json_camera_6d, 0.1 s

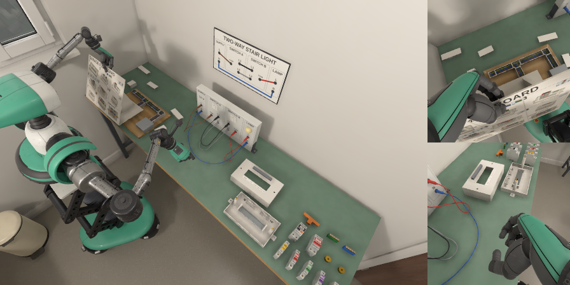R -134 50 1170, 12 11 99, 71 69 -16, 14, tips 17 27 106, 17 67 108, 6 44 74, -10 40 66, -22 39 60. L -652 -443 1384, -8 94 32, -58 21 -79, 0, tips 15 -38 124, 23 -51 125, 5 -52 125, -10 -40 59, -21 -40 53. Base. Camera 1146, 2 -59 -80
{"right": {"position": [-0.134, 0.050, 1.170], "rotation": [0.698, -0.716, -0.009, 0.705, 0.690, -0.164], "gripper": 0.014, "thumb": [0.017, 0.027, 0.106], "index": [0.017, 0.067, 0.108], "middle": [0.006, 0.044, 0.074], "ring": [-0.010, 0.040, 0.066], "little": [-0.022, 0.039, 0.060]}, "left": {"position": [-0.652, -0.443, 1.384], "rotation": [0.811, 0.248, -0.530, -0.579, 0.214, -0.787], "gripper": 0.000, "thumb": [0.015, -0.038, 0.124], "index": [0.023, -0.051, 0.125], "middle": [0.005, -0.052, 0.125], "ring": [-0.010, -0.040, 0.059], "little": [-0.021, -0.040, 0.053]}, "base": [0.000, 0.000, 0.000]}

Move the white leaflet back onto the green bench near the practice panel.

{"right": {"position": [-0.134, 0.050, 1.170], "rotation": [0.698, -0.716, -0.009, 0.705, 0.690, -0.164], "gripper": 0.013, "thumb": [0.017, 0.027, 0.106], "index": [0.017, 0.068, 0.108], "middle": [0.006, 0.044, 0.074], "ring": [-0.010, 0.040, 0.066], "little": [-0.021, 0.039, 0.060]}, "left": {"position": [-0.658, -0.442, 1.374], "rotation": [0.804, 0.251, -0.539, -0.592, 0.245, -0.768], "gripper": 0.000, "thumb": [0.017, -0.056, 0.117], "index": [0.022, -0.044, 0.122], "middle": [0.005, -0.043, 0.121], "ring": [-0.010, -0.041, 0.057], "little": [-0.021, -0.041, 0.052]}, "base": [0.000, 0.000, 0.000]}
